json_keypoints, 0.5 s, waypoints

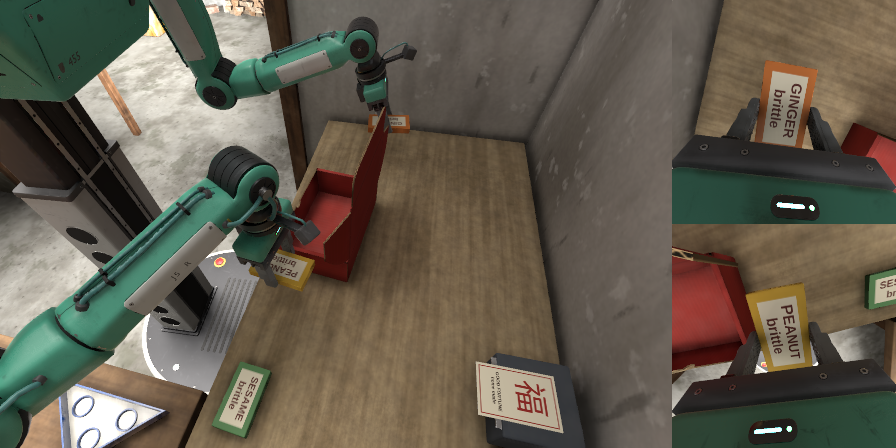R 369 -155 121, 7 -1 -100, -22 -98 0, 60. L 540 298 126, 34 2 -94, 5 -100 0, 60. Base. Camera 530 -457 633, -11 62 -78, 99 14 -3
{"right": {"points": [360.3, -153.3, 240.7, 377.3, -115.7, 121.1, 360.0, -193.6, 120.8]}, "left": {"points": [498.8, 296.5, 238.7, 541.8, 258.6, 126.0, 538.1, 338.3, 126.0]}, "base": [0.0, 0.0, 0.000]}

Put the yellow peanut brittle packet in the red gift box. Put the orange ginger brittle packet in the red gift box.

{"right": {"points": [392.4, -29.4, 230.5, 409.1, 7.2, 110.9, 392.6, -69.1, 110.7]}, "left": {"points": [410.4, 218.8, 232.8, 444.2, 173.2, 120.0, 457.8, 250.0, 120.1]}}
